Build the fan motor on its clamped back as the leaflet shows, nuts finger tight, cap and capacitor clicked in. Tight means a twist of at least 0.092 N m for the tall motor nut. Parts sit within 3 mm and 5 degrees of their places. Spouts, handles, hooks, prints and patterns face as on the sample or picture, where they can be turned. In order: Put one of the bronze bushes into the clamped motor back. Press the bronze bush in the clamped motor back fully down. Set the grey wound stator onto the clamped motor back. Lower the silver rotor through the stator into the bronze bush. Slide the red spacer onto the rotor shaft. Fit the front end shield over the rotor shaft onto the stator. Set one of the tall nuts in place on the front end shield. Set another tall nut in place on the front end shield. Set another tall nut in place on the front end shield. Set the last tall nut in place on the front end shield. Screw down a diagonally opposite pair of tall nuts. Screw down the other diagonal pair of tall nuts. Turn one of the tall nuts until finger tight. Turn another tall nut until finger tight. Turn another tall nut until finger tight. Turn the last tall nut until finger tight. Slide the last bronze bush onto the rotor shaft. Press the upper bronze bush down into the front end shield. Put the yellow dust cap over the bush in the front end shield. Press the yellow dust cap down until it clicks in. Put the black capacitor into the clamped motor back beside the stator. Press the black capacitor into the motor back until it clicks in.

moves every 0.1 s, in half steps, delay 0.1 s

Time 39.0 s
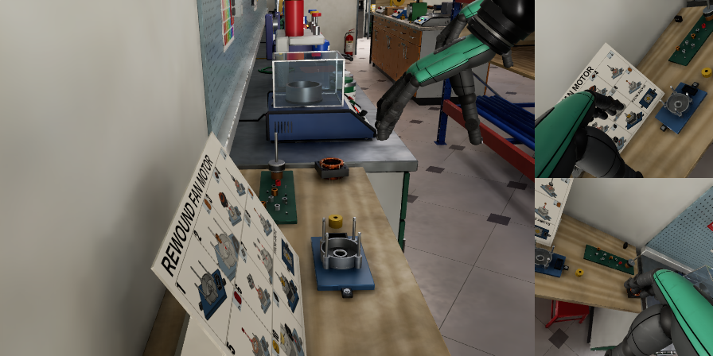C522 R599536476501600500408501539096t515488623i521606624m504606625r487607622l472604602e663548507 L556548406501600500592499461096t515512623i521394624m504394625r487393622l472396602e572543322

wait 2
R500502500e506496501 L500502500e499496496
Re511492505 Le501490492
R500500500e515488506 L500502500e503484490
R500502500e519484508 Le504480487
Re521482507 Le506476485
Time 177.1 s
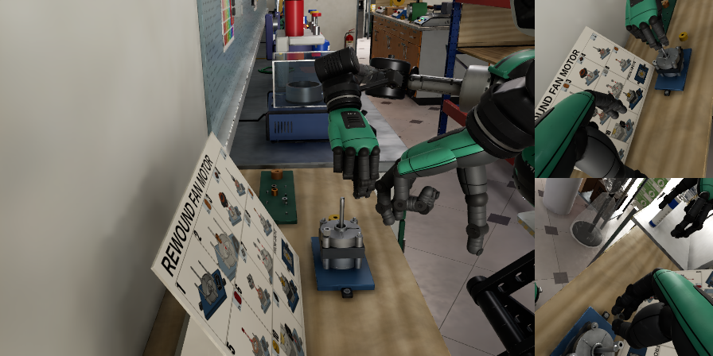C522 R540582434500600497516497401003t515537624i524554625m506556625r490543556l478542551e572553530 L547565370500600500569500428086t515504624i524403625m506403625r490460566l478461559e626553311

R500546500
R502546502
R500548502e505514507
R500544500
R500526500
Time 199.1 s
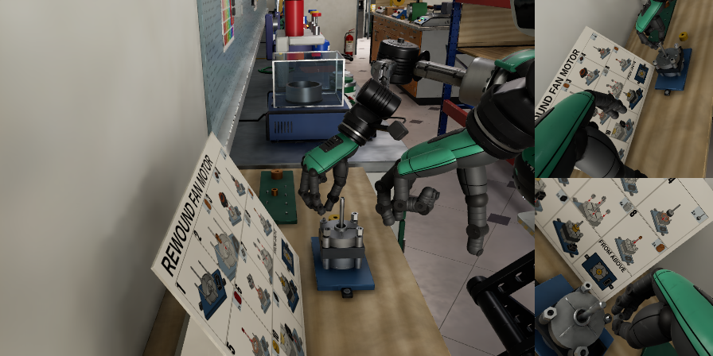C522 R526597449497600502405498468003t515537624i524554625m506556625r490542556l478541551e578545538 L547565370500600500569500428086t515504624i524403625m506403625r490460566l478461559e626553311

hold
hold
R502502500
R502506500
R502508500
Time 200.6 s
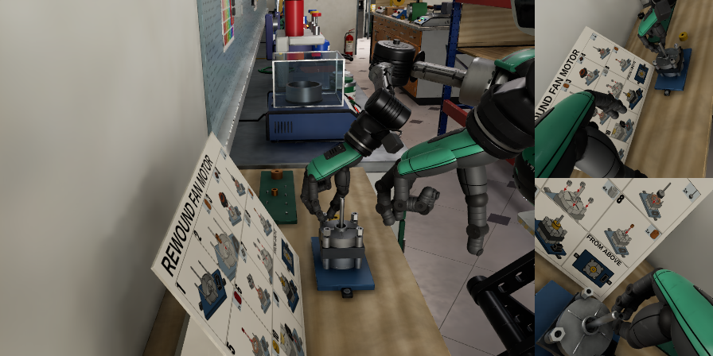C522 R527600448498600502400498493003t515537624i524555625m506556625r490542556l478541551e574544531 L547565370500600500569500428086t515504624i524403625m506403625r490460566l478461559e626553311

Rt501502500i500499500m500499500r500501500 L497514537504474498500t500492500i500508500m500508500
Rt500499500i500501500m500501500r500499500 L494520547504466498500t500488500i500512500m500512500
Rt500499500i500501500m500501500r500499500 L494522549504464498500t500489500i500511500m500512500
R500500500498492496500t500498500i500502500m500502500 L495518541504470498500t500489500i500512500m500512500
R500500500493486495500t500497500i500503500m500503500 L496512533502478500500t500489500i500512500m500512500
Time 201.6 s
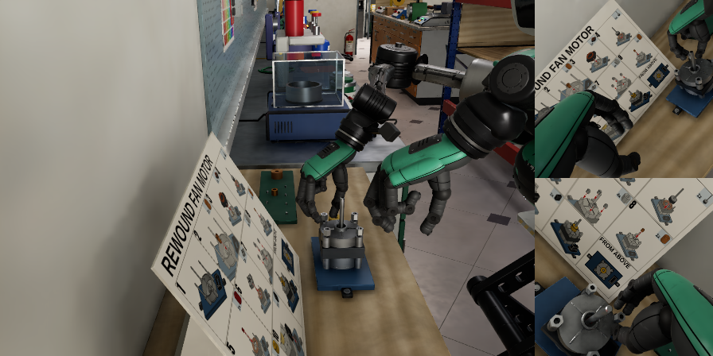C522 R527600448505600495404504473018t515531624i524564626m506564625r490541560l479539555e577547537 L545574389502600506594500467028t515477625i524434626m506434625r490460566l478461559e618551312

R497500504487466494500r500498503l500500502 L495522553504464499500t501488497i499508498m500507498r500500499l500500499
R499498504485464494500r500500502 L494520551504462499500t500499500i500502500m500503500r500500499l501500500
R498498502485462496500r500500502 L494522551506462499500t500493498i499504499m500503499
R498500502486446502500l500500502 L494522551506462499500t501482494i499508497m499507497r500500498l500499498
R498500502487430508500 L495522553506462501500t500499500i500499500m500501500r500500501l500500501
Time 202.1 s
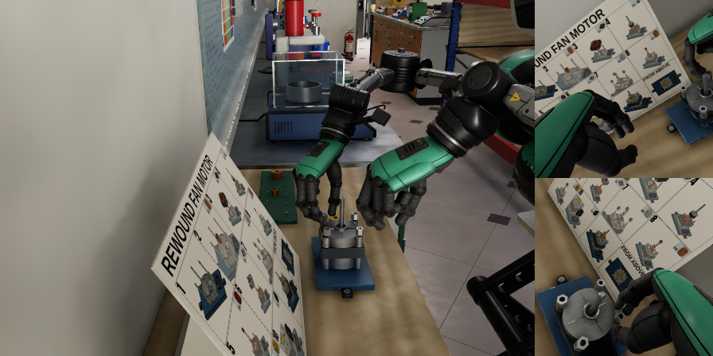C522 R527599448514598486419503441018t515530624i524563626m506564625r490540565l478539558e581551543 L544580403500599511600500501014t515468623i523439625m506438625r490460566l479461559e603544318

R498500502489422509500r500500501 L495522553506464501500t500506502i501496501m500497501r500500501l500500501
R500500500489418511500l501500501 L496522551504464501500t499512504
R500500500487418512500 L496522551504462501500m500497501e433472563
R500500500487418512500 L497520553506462503500
R500500500488418514500 L497520553506462503500
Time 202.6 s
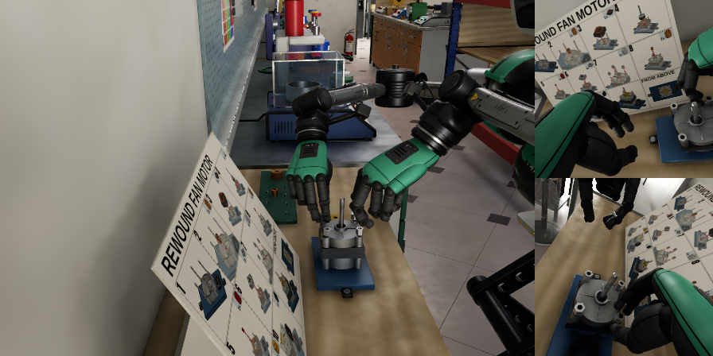C522 R526599449515598485478489403018t515530624i524563626m506563625r490540566l479539559e579561541 L542586417494599514594500535017t515469624i524437625m506437625r490460566l479461560e585538332

R500500500487424512500e465516448 L496522551504464501500
R500498500493452507500 L494522551504464501500
L496524551504464501500e456496582
L499524542504470501500e471490570
L500524530502478504500e484482550
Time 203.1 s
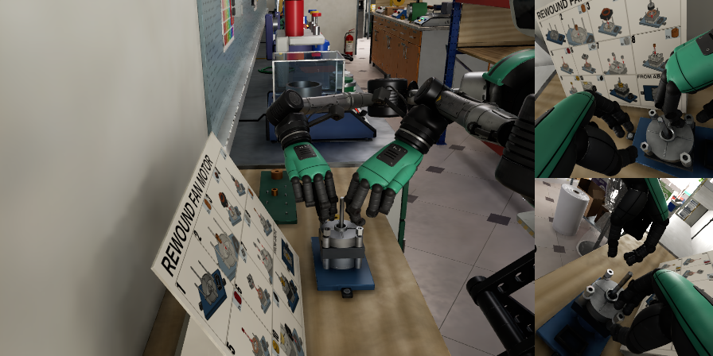C522 R526599449515598485523482404018t515530624i524563626m506563625r490540566l479539560e573565531 L541592431488598515577500564018t515470624i524437625m506437625r490460566l479461560e570536354

R500500498500500500500 L500516514e493488527
R500500498 Le499496506
hold
L500500500
hold
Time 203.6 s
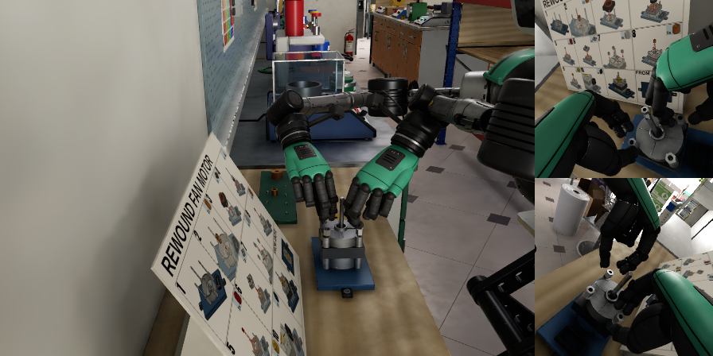C522 R526599449515598485523482404018t515530624i524563626m506563625r490540566l479539560e573564531 L541595434485598515573501569018t515470624i524437625m506437625r490460566l479461560e568534361

hold
hold
L500498500
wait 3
L500510500
L500520498
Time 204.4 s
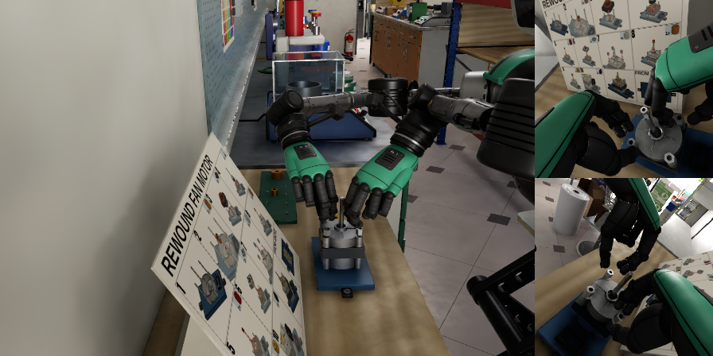C522 R526599449515598485523482404018t515530624i524563626m506563625r490540566l479539560e573564531 L541595434485598515573501569018t515470624i524437625m506437625r490460566l479461560e568534361

L500526498
L500524498
L500514500
hold
hold
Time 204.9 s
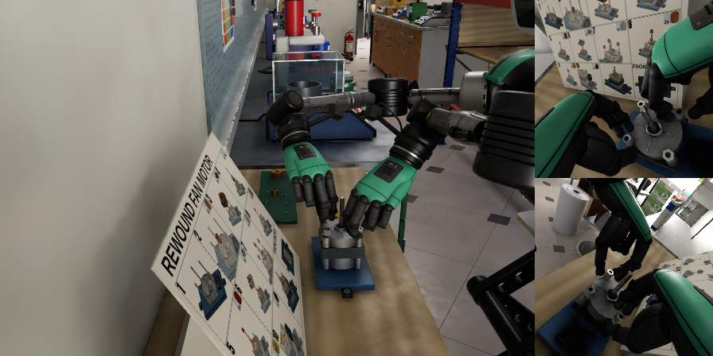C522 R526599449515598485523482404018t515530624i524563626m506563625r490540566l479539560e573564531 L541600434485598515573501569018t515470624i524437625m506437625r490460566l479461560e567536361

R500500500t500503500i500496500m500497500 Lt500496500i500502500m500503500
R500502500500502500500t500505500i500494500m500495500 L502500498t500494500i500504500m500505500
Rt500505500i500494500m500495500 Li500504500
Rt500505500i500494500m500495500 Lt500495500i500505500m500505500
Rt500505500i500494500m500495500 L500500500500502500500t500495500i500505500m500505500
R500500500500502500500t501500500i500499499m500495500 L500500500500504500500t500500499i500505500m500505500
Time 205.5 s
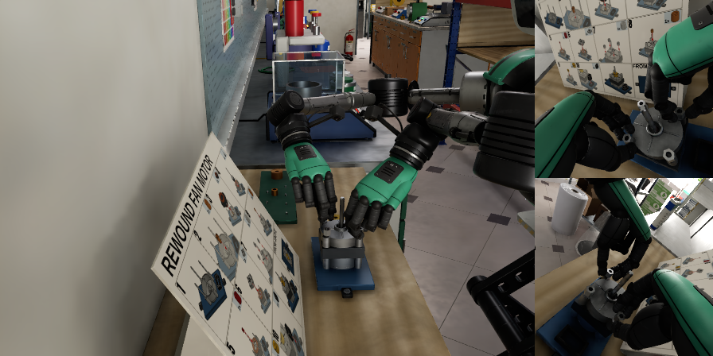C522 R526600449514598485522482404008t515535625i524558626m506558625r490540566l479539560e573565531 L541601434485598515573501569008t515465625i524441625m506442625r490460566l479461560e567537361

R500500500502510498500t501505498i499496498m500498498 L500500500498508500500t500496498i499501499m500501499
R500500500504522498500t501511496i498494497m500496497r500500498l500500498 L500500502496520502500t501490496i498503498m500503497r500500498l500500498
R500500502509556493500t502517494i498491497m499494496r500500497 L500500502491556509500t502483494i498505497m500505496r500500497
R502498502513588488500t502517494l501500497e518492532 L502500500488588514500t502483495i499506498m500506497l501500497e537488427
R502498500514598486500t502515495m499493497r500500497e537450554 L502498498486598516500r500500497l501499497
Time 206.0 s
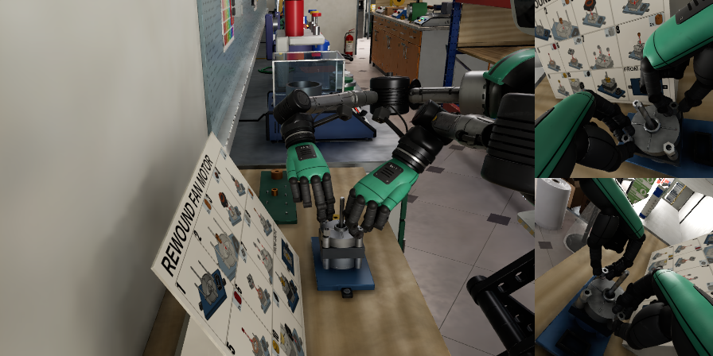C522 R526600449514598485509484402006t515536624i524556626m506557625r490540565l479539559e576564536 L541601434486598515581503558005t515463624i523443625m506443625r490460565l479461559e569536356

R502498500513594488500i498491497r500500497l501501498 L500498498486592516500t501486495i499506498r500500497e552502415
R502498500511590489500t503515495m500493497l500500498 L498500498488588514500t500486495m499507497l501500498
R500498498510590487500r500500497l500500498 L498500500488588514500r500500497l500500498
R500498500510588487500 L500500500488586514500e553508441
R500498500513582488500m500493497r500500497l500501498 L498500500487580512500m500506497r500499497l500500498
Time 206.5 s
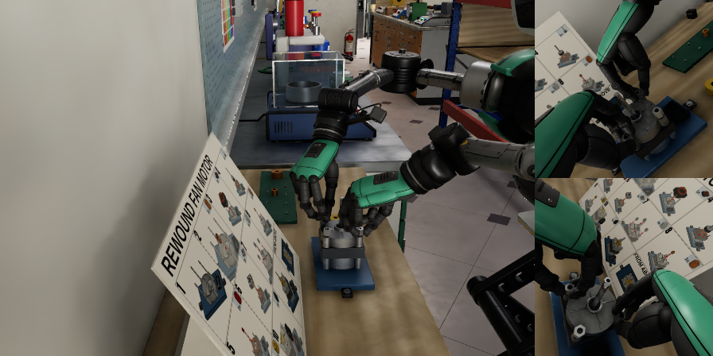C522 R527600448515598485425501434002t513538624i524554625m505556625r490540561l479540555e582551544 L541601433486598515593518468002t517461624i524444625m506444625r490460561l479460555e582538335

R500498498511576491500e477466465 L498500502489576511500e532476482
R500498500511572491500 L500500502491572511500r500499498l500499498
R500498500509564491500r500501498l500501498 L500498502491562509500
R498498500507554491500 L498498502493552507500r499499498
R500498500507550491500e479480460 L499498504493548507500e492518499
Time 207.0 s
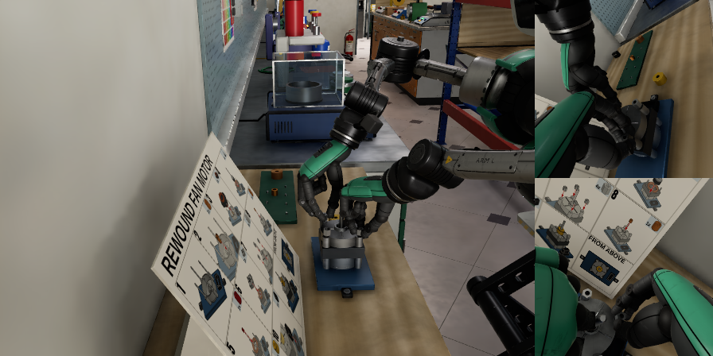C522 R527600448514598485401514497002t513538624i524554625m505556625r490540558l479541553e577543536 L541601433486598514550520415001t517461624i524444625m505444625r490459558l478459552e590532330

R500498500507548491500m500494497r499501499 L499498504493548509500t499487495l500499499
R500498500507540493500 L500498502495542507500r500498499e486560488
R500498502504522498500 L501498504498524502500
Rr500502499
hold
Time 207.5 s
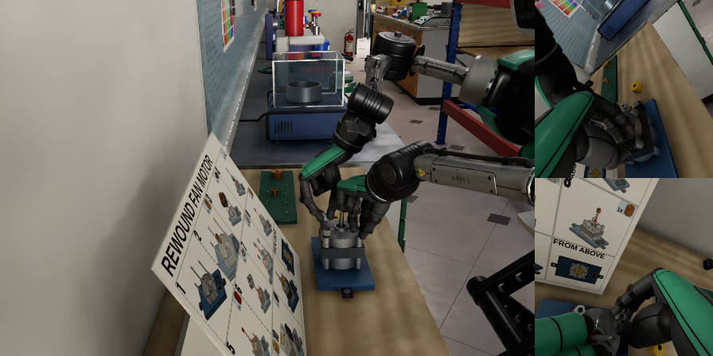C522 R527600448514598485408518534002t513538624i524554625m505556625r490541556l478542551e572540527 L540601433486598515515517403002t517461624i524444625m505444625r490457556l478458551e588540329

hold
Rt502509497i499496498m500496498 L502498502t499492497i499503499m500504498
R500498500500496498500t500502500i500499500m500499500r500499500 L502498502500496500500t500499500i500501500m500501500
R502498500498486500500t500499500i500501500m500501500 L502498504502486498500t500501500i500499500m500499500
R502498502497472504500t500499500i500502500m500502500 L500498502503474496500t500502500i500499500m500498500
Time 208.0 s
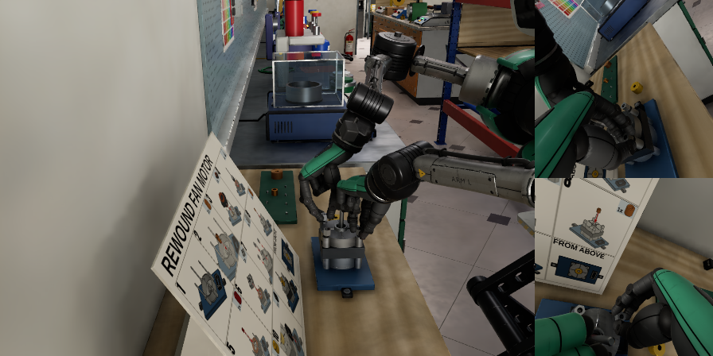C522 R527600448514598485408519533003t513537624i524554625m505556625r490543556l478542551e572540527 L541601433485598515516518403003t517462624i524444625m505444625r490457556l478458551e588540329

R502498502493460507500t500498500i500502500m500502500 L502500502505460493500t500501500i500497500
R500500502493452507500t500498500i500502500m500503500 L502502502507450493500t500502500i500497500m500497500
R500500502493446507500t501494500i500507500m500507500r500499502l500499501 L502502502507448491500t500505500i500494500m500495500r500502502l500501502
R500500502491444507500t501495500i500508500m501507500r500499506l500499503e525516541 L502500502509444491500t499506500m501494500r500501504l500501503
R500500502489434509500t502497500i499507500m501504500r500499505l501497504 L500500502511432489500t499504500i500497501r500502507l501502506
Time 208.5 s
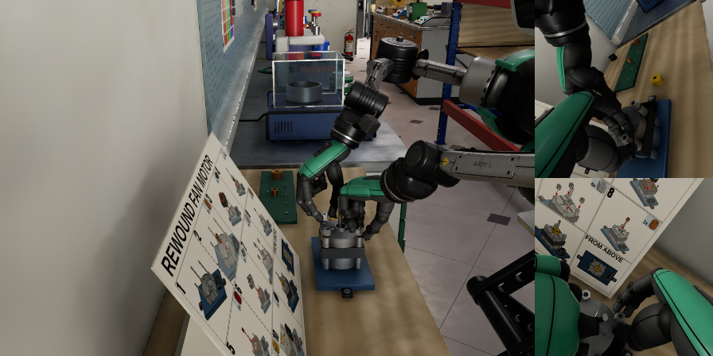C522 R527600448514598486401514496011t513534624i524558626m505561625r490542556l478541551e577543535 L541601433486598515550520416011t516466624i524440625m505440625r490457556l478458551e590535329

R500500502487420512500t501499500i499502500m501500500l501499505 L496498501513420488500m501496500l500501504
R498500502487414512500r500500502 L496498502513414488500t499500500m500499500r500500504
R498500502487414512500r500500502l500500503 L498498502513412488500m500501500r500500502l500500502e449492555
R498500502487414512500i500499500r500500502 L500498502512412486500r500500502
R498500500485408512500r500500502l500500502e488574487 L500498502514408486500
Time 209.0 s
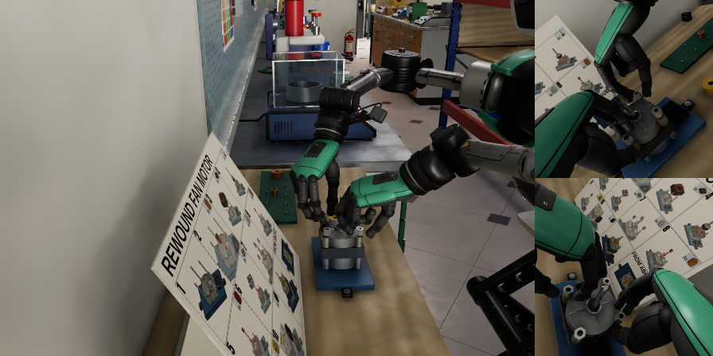C522 R527600448515598486433499425018t515530624i523564625m506564625r490541563l479539557e582551544 L541601433485598515596517480018t515470624i524437626m506436625r490459564l478460557e581538336

R498500500484402514500r500500502 L498500502514402484500r500500502l501500501
R498504502484398514500r500500502 L498500502514398484500r500501501l501500501e446496596
R498502500484398516500r500500502 L500500502514398482500r500501501
R500498498489428511500 L502500500508428487500l500501501
R502498498495468505500 L502500500503470494500
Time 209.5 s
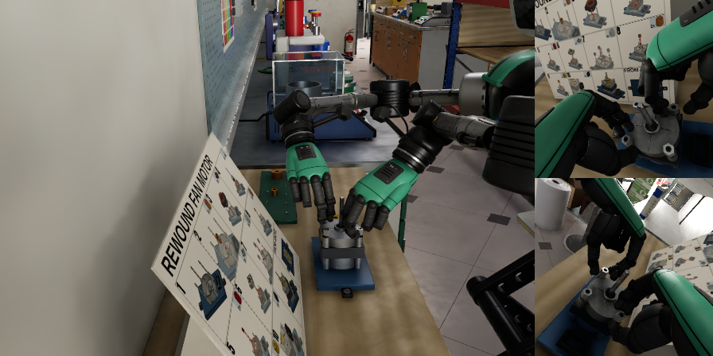C522 R526600449514598484516482403018t515530624i523563625m506564625r490540566l478539559e575566534 L540601434485598516577501564018t515470624i524437626m506437625r490460566l479460559e568537358

L504500499500494498500
hold
hold
hold
L498500498
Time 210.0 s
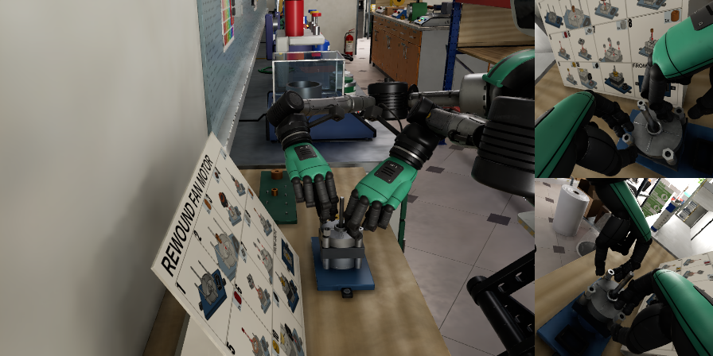C522 R526600449515598484523481404018t515530624i523563625m506564625r490541566l478539559e573567531 L541601434486598515572500569018t515470624i524437626m506437625r490460566l478461559e566538361

R500500500
R500500500 L500500498
hold
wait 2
Rt500505500i500495500m500496500 Lt500495500i500506500m500504500
R500500500502502500500 Li500507500m500505500
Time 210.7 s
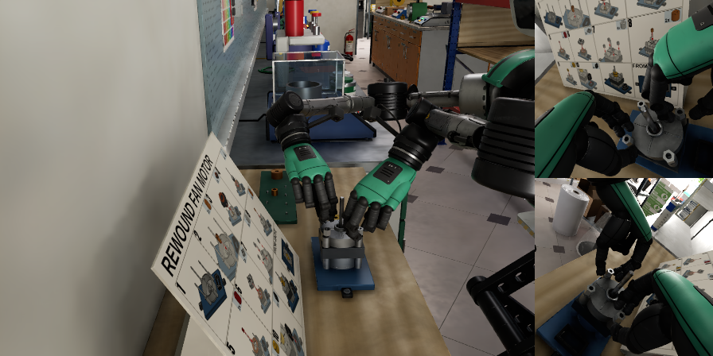C522 R526600449515598485523481404018t515530624i523563625m506564625r490541566l478539559e573567531 L540601434486598515572500569018t515470624i524437626m506437625r490460566l478461559e567538361

Rt500505500i500494500m500496500 Lt500495500i500507499m500505500
Rt500505500i500494500m500496500 L500498500500502500500t500495500i499507499m500505500
Rt500505500i500499500m500496501 Lt500500499i500506500m500505500
R500498500500504500500t500503500m500495500 L500500500500502502500i500504500m500501500
R500500500500510500500t501505498i499496498m500498499 L502500500498508502500t501493498i499502499m500502499
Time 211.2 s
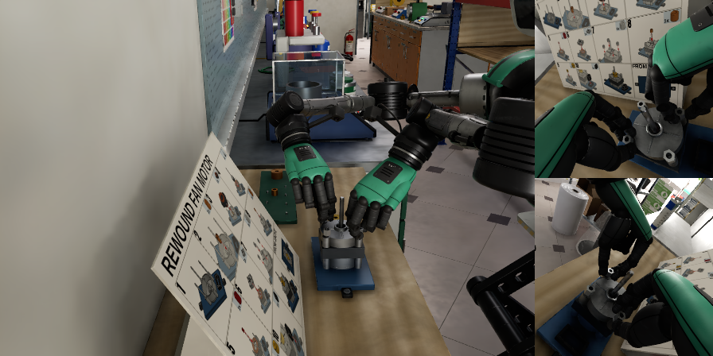C522 R526600449515598485522482404007t515536625i524557626m507558626r490541566l478539559e573567531 L540601434486598515573500568006t515466625i524446626m506443626r490460566l478461559e567538360

R502500500502520498500t501510496i499493498m499497497r500500497l501500498 L502500502496522502500t501486496i498502497m499504497r500500497l501499498
R502500500509556491500t501511496i499492498 L502500500491556509500e519486459
R502498500514590486500t501511496m500496498l501500497 L502500498488588514500t501489497i499504498m500505497r500500497l501499497
R504496499514600486500i498493498m500497499r500500497e537460554 L502498498486598516500i499505499m500505498r500500497e547496413
R502498498512596486500t502511496i498492497m500496498l500500498 L499500496486596516500t500488496i499507498m500506497r500500497l500500498
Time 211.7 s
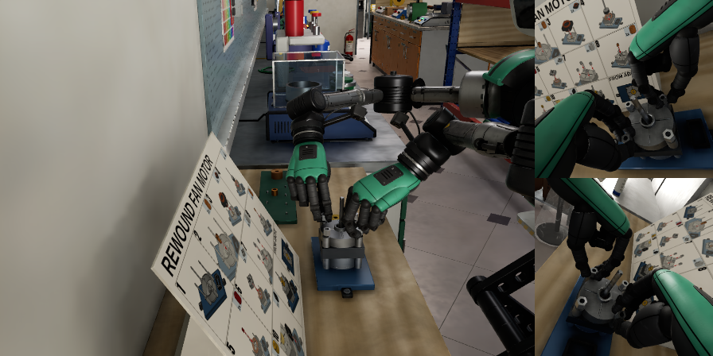C522 R526600449515598486472490404003t514539624i524556626m506557624r490540563l479539557e578564539 L541601434486598515596510526004t516463624i524445625m506443625r490460563l479460557e571536352

R502498498512592486500t503513496i498492497m500495498r500500497l500500498 L500500498486594514500t499487495m500507497r500500497l500500498
R502498498512592486500t503514495i498492497m500495498r500500497l500500498 L500500498486592514500t499486495i498508497r500500497l500500498e559512426
R500498498513590488500l500501498 L499500496488590514500m500507497l500499498
R500496498513582488500t504515495i498492497r500501497l500501498 L499500496490582513500i498507497r500499497l500499498e547494458
R500498498513576488500l500501498 L500500498489574511500
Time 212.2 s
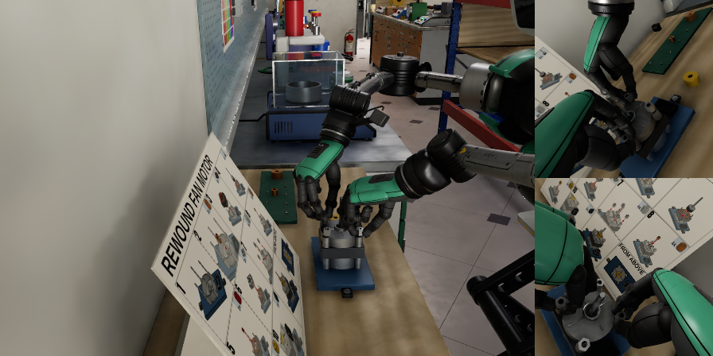C522 R527600448514598485414505449002t514538624i524555625m506556624r490540559l479540554e581554543 L541601433486598514585519450003t516462624i524445625m506442626r490460559l479460554e585538332

R500498498511572491500e471472459 L500500498489570509500t499488496m499509496l500499498e518468498
R500498498509562491500r499501498l500501499 L500500498493562509500
R500498498509554491500 L498498498495552509500m499510495r500499499
R500498498509550491500 L496498499493548509500e493524495
R500498498509550493500 L496498499493548509500e487550492
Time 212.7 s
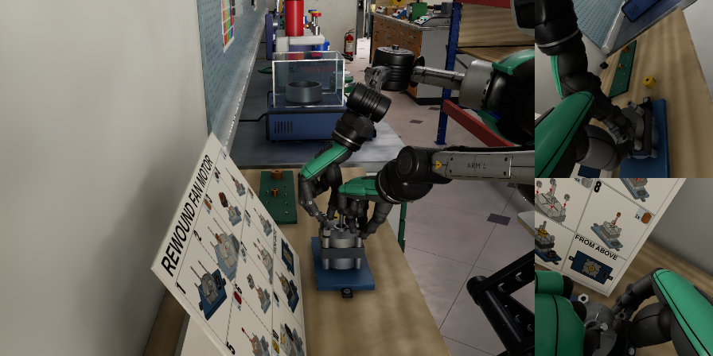C522 R527600448514598485402516513002t514538624i524554625m506556624r490542556l478541551e575548534 L541601433486598515535519408002t514462624i523446625m505443625r490459557l478458551e590533330

R500498498507538493500 L498498498495538507500m500507496r499499499
Rt504514495m500496499r500501499l500500499
Rt504515494
hold
R500498500t504511496i498494498m500497499r500501500
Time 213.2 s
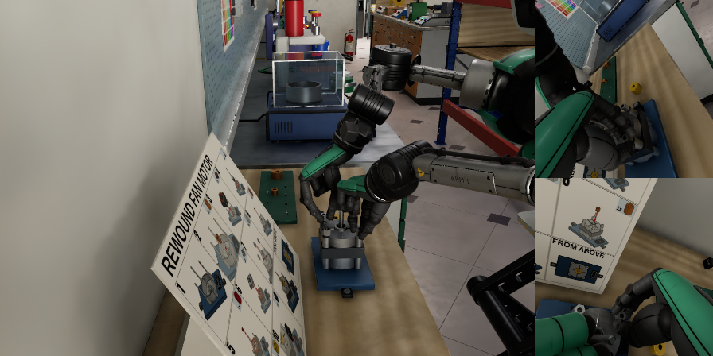C522 R527600448514598485408518534002t514538624i524554625m506557625r490543556l478542551e571546527 L541601433486598515515517403002t515462624i523446625m505444625r490458556l478458551e588540329

hold
hold
R500496500
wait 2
Rt503510497m500497499 Lr500499500
Rt501505499i499497499m500499500 Lt500494498i499503499m500503498
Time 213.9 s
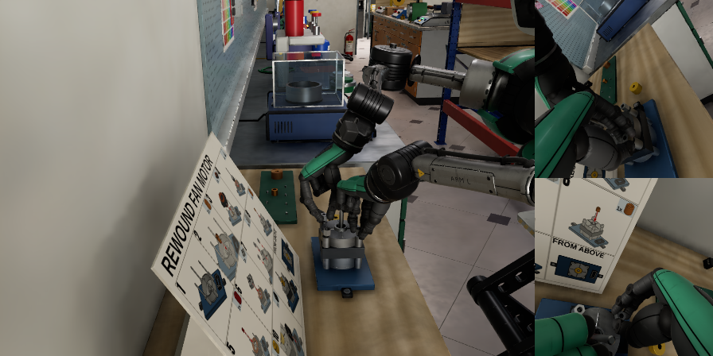C522 R527600448515598485408519534003t515538624i524555626m506557625r490543556l478542551e571546527 L541601433486598515515517403002t515462624i524446625m505444625r490458556l478458551e588540329

R500498500500498500500t500499500i500501500m500500499 L498498500500498500500t500501500i500499500m500499500r500501500
R500498500498486502500m500501500 L498500500502486498500r500501500
R500498500497472504500t500499500i500502500m500502500 L500500500504472498500t500502500i500498500m500498500
R502500500493460505500t500498500i500502500m500503500 L500500500505460495500t500502500i500498500m500498500e512480497
R500500500491450507500t500497500i500503500m500504500 L500500500507450493500t500503500i500497500m500497500
R500500500491446507500t500495500i499507500m500507500r500499502l500499501e525512541 L500500500509446491500t500505500i500494500m500496500r500501502l500500502
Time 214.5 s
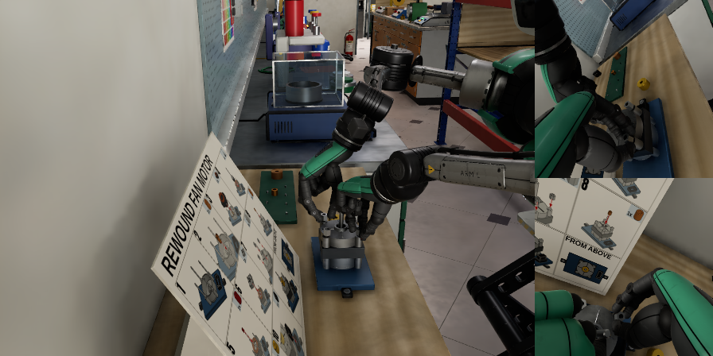C522 R527600448514598486404517520007t515536624i525557626m506559625r490543556l478542551e573548532 L541601433485598515529519406006t515464624i524443625m505442625r490458556l478458551e589537329

R500498502491442509500m500506500r500498506l501498505 L502500500509442491500i499493500m501496500r500501506l500500503
R500500502491430509500i499504499m500502500r500498504l501499504 L500500500511430489500i499495500m501496500r500501505l500501504
R500502502489420511500m500499500r500499507l501499506 L498500502513418488500i500499500l501502506
R499500504487414512500i500499500r500499505 L499498504513412488500r500500502l501503504
R499500504485412512500r500499505l500499504e512528515 L499498504514410486500r500500502l501501503e443494558
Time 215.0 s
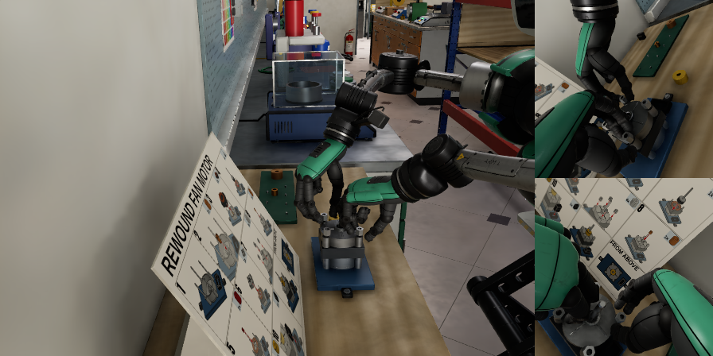C522 R527600448515598486411507456018t515531624i523564625m506565625r490541561l478540555e580553542 L541602433486598515581520444018t514469624i523436625m506436625r490459561l478459556e586539330

R498500502485410512500r500500502l500500502 L500498502514408486500r500500502
R498500500486408514500r500500501e488554483 L500500500512408486500r500500502l500500501
R498502500486406514500 L500500500512406484500r500500502l500500501e445494592
R498502500486400514500l501500501 L498500502514400484500r500500502
R498500500484398514500 L500500502514400484500r500500502e458504586
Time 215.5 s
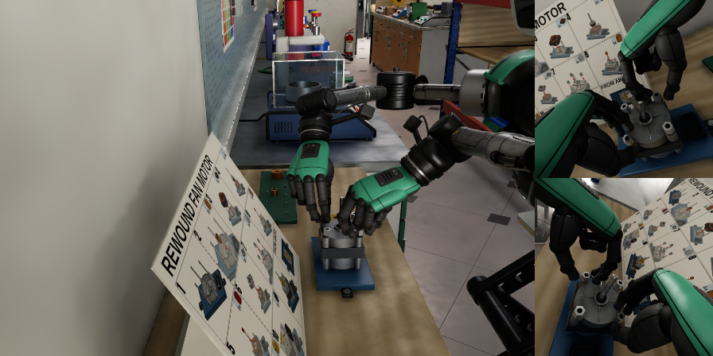C522 R526600449514598486473490404017t515531624i524563626m506564625r490540566l478539559e579564540 L540601433485598516596510526018t515470624i524437625m506436625r490460564l478461559e572538348

R500498498487432510500 L502498502509432489500
R502498498495472505500
hold
L502500500500500498500
hold
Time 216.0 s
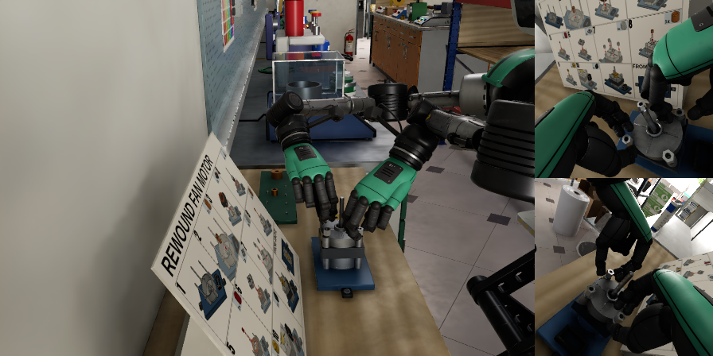C522 R526600449515598484523481405017t515531624i524563626m506564625r490540566l479539560e573568530 L541601434485598515572501569018t515470624i524437625m506436625r490460566l478461559e566539361

hold
hold
hold
hold
hold
R500500500502502500500t500505500i500494500m500496500 L502500498t500496500i500504500m500505500
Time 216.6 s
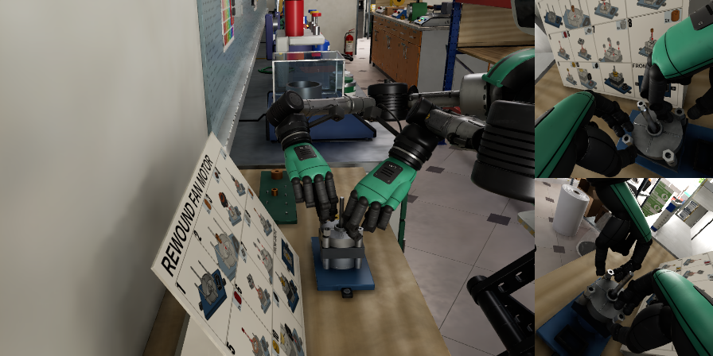C522 R526600449514598485523482404017t515531624i524563626m506564625r490540566l479539560e573568530 L540601434486598515572500569018t515470624i524437625m506436625r490460566l478461559e566539361

hold
Rt500505500i500494500m500496500 L502498500i500505500
Rt500505500i500493499m500496500 L502498500500502500500t500497500i500505500m500505500
R500500502500502500500t500500499i500498499m500496500 Lt500497500i500505500m500505500
R500500500500504500500m500496500 L500500500498504500500t500497500i500501500m500505500
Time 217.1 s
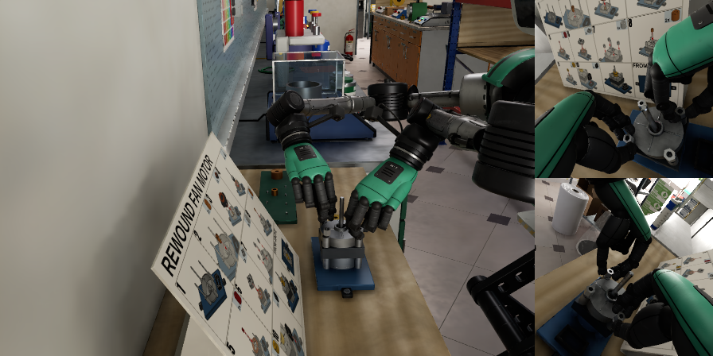C522 R526600449514598485522482404007t515536625i524556626m506559625r490540566l479539560e573567530 L541601434486598515573500568008t515465624i524442626m506442625r490460566l478461559e567539360

R500500500500508500500t501502499i499498499m501500500 L500500500498508502500t500501501m500505500
R500498500504520498500t501508498i499495499m500499499r500500499l500500499 L500500502497520504500t501500500i499501500m500503500
R500498502509556491500t502514496i498492498m500497498r500500497l500500497 L500500500491556509500t501494498i499505498m500503498r500500499
R502500502512590486500t502517495i498490497m499493497 L502500500488590514500t501488496i499508498m500505497r500500497l501500497e537492425
R504498499514600486500r500500497 L502500500486598514500t501483494i498509497m499506496
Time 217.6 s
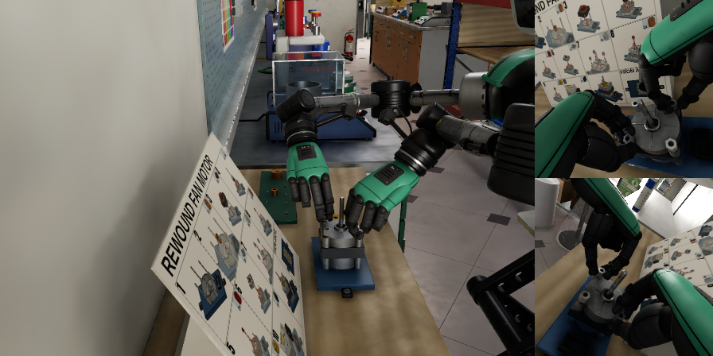C522 R526600449515598486492487401004t515538624i524556626m506557625r490540564l479539558e576567535 L541601433486598515590507544005t515465624i524444625m506446625r490460566l478461559e568538356

R502498498514596486500r500500497l501501498e527456539 L502500500486594514500t501485495r500500497e554504415
R502498498512592486500m500494497l501501498 L502500500486592514500i498509497m499507496r500500497l501500498
R502498498512592486500r500500497l501501498 L502500498488592516500m500507497l501500498
R502498498513590488500r500500497l500500498e496480499 L502500498488590514500r500500497l500500498e557508438
R500498498511584489500e481470476 L502500500487582512500r500500497l500500498e544490462
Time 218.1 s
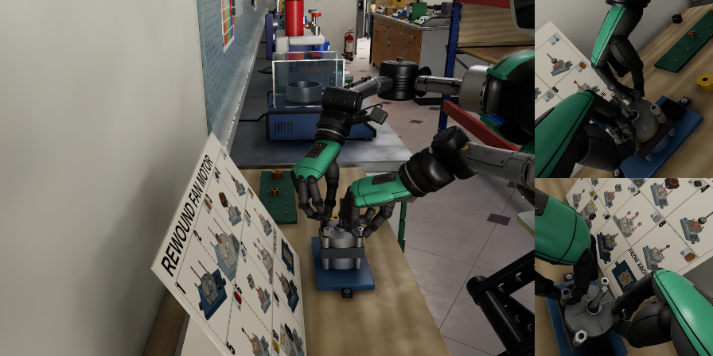C522 R527600448515598485418504443002t514538624i524554625m506556624r490540560l479540555e582557544 L541601433485598515589519458001t516462624i524444626m506446625r490460561l479461555e582540334

R500498498511576489500i498493497r500501497l500500498 L502500500489574511500e532474482
R500498500511572489500 L502500500491570509500r500499497l500499498
R500498500511564491500 L502498500493562509500
R500498500509556491500m500495498r499501499l500501498 L500498500493554507500i497510496m500509496l500499498e500498500
R502498500509552491500t503511496i498496498m500497499 L500498502491552507500e489532495
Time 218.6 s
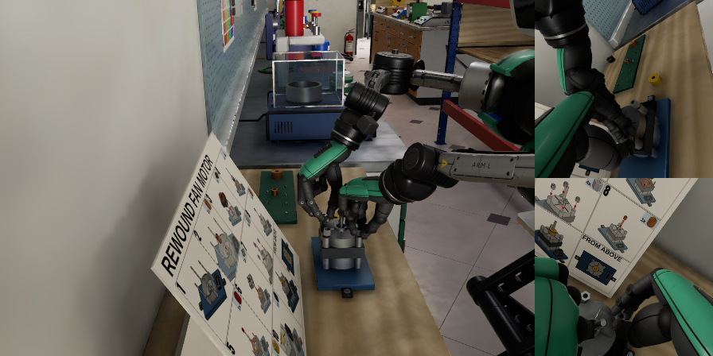C522 R527600448514598485401515505002t514538624i524553625m506556624r490541557l479540552e576551536 L541601432485598515543520412001t515461623i525444626m506446626r490459557l479460552e590534329

R502498500509550493500r500501499 L502498500493550507500r500499499l500499499
R502498500505534495500r500501499 L504498499497536506500m500507496e491538495
R502498500l500501500
Rr500501499 Lr499499499
L504498499498500500500
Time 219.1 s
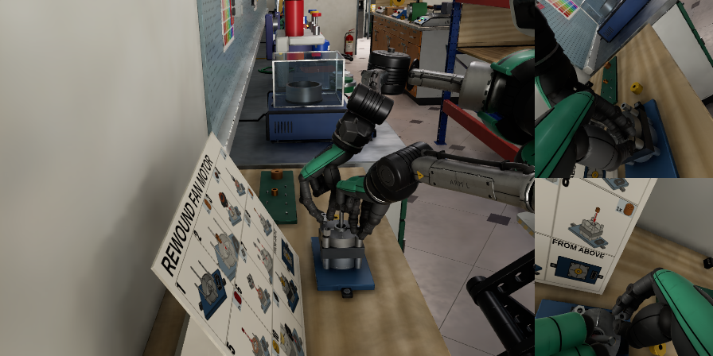C522 R527600448514598485408519534003t514537624i524554625m506556624r490542556l478542551e571549528 L540601433486598516515518403001t515462624i524445626m507446626r490458556l478459551e588542328

hold
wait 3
R504498501
hold
Ri499494498
Rt502513496i499493498
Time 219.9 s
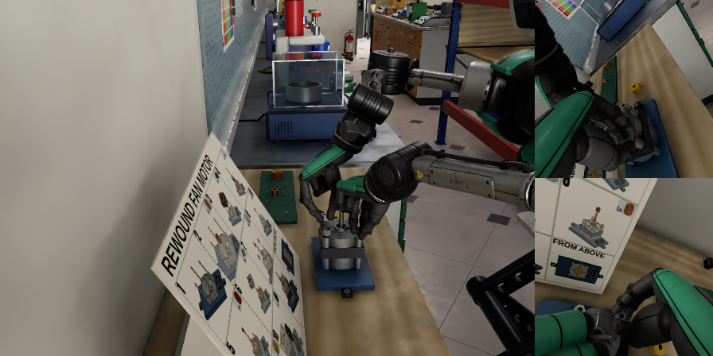C522 R527600448514598485408519534003t515538624i524555625m506557624r490543556l478542551e571549528 L540601433486598516515518403001t515462624i524445626m507446626r490458556l478459551e588542328

Rt502514495i498492497m500495498
Rt501509497i499495498m500497499 Lt500492498i499506498m499505498
Rt500501500i499500500m500499500 Lt500499500i500501500m500501500
R504498499500494500500t500499500i500501500m500501500 L504498499500494500500t500501500i500499500m500499500
R502498500498482502500t500498500i499502500m500502500 L504500499502482498500t500501500i499498500m501498500
R502500500497468504500t500498500i500502500m500502500 L504500499503468496500t500502499i499498499m500498499
R502500502493456507500t500497500i500502500m500503500e521506536 L504500501505456493500t500503500i500498500m500498499e508480499
